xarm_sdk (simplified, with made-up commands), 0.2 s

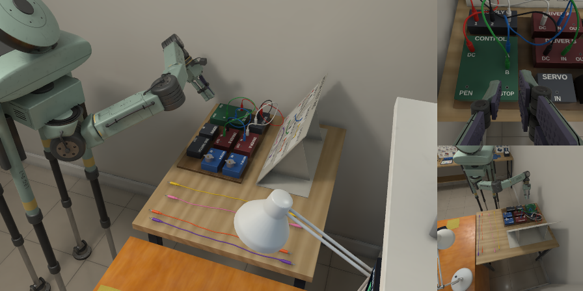R 387 589 150, 62 12 -78, 21 -98 2, 21. Base. Camera 1243 -664 1059, -43 66 -61, 84 54 0
arm.set_servo_cartesian([386.9, 589.4, 149.7, 178.6, -39.1, 13.1])
arm.set_gripper_position(148)
base.move(0.0, 0.0, 0.0)

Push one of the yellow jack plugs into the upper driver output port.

arm.set_servo_cartesian([358.1, 567.4, 194.7, 178.9, -27.0, 12.5])
base.move(-0.1, -0.1, 0.0)
